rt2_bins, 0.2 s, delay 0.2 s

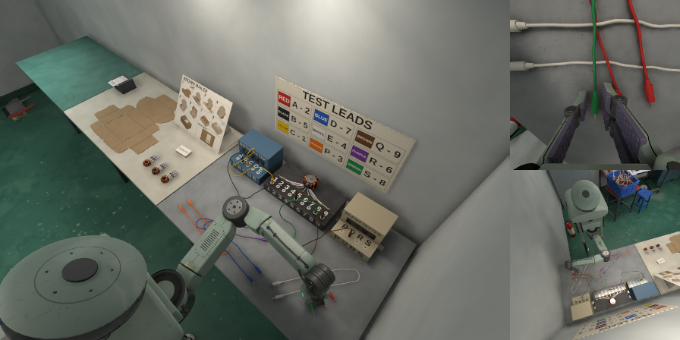R 571 -320 23, 0 0 -100, 82 -57 0, 21. Base. Camera 262 -396 1122, 44 46 -77, 69 -73 -4

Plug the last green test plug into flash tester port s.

0 128 128 128 128 128 128 254 128 128 128
